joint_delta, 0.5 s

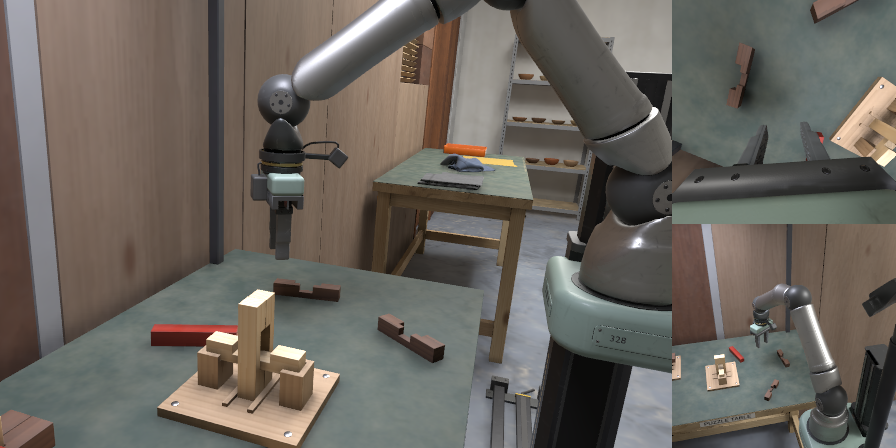R joints 74 35 0 93 0 52 -18, 201 -532 973, 1 0 -100, 82 57 0, 44. Torso joints 549. Base. Camera 920 -218 1227, -92 -29 -26, -31 95 6

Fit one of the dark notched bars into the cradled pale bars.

R554564439496553444591500 B500500500
